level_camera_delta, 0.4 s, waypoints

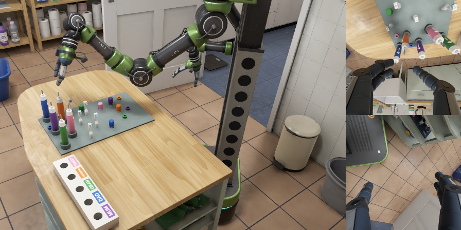R 140 1046 1795, -36 93 4, -92 -36 11, 126, tips 0 -75 146, 12 74 147, -12 74 147. L -427 743 1230, -38 92 -5, 25 5 -97, 40, tips 0 29 146, 12 -28 147, -12 -28 147. Base. Camera 1806, 4 59 81, 100 -6 0

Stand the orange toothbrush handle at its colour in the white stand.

R500500500i500500500m500500500 L490575495500500500501t500500500i500499500m500499500 B500500500
